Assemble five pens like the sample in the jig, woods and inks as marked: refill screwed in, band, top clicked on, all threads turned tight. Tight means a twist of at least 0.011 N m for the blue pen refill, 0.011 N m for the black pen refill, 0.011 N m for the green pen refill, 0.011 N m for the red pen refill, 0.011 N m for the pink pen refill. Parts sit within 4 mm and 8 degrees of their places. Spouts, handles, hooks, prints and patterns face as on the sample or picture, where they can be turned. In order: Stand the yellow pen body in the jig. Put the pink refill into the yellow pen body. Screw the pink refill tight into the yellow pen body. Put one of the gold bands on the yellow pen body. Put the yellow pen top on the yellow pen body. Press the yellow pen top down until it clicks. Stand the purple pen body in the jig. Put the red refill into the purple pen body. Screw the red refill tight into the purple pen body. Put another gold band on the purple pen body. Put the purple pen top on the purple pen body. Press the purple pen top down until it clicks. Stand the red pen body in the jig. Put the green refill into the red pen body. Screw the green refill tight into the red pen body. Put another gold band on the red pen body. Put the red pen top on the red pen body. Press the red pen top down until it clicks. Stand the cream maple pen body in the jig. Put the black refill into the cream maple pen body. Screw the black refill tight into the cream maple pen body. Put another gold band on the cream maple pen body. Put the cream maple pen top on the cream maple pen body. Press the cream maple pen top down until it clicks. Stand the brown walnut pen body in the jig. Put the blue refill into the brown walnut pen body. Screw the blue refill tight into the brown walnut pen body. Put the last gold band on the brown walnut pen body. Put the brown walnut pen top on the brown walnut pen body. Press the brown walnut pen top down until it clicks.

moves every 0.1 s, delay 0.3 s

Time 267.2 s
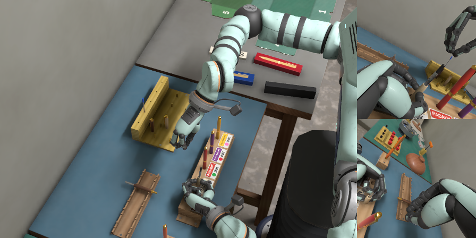C552 R506752421492600497425492435000t513532604i518543605m504547606e551723509 L515775411506523597600497494000t515470590i516452591m505463554e568760302

R520506493
R512504497t499505499
Rt499504499m500496499
hold
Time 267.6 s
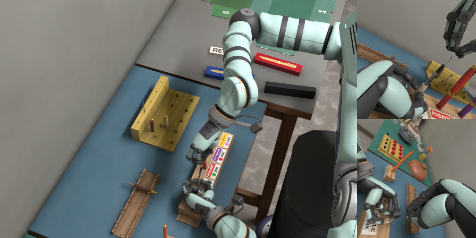C552 R517752411490599496422490438000t513532604i518543605m504547606e548720501 L515775411506523597600497494000t515470590i516452592m505463554e568760302

Rt500505498m500495498
R501499501
R501502501
R501505500
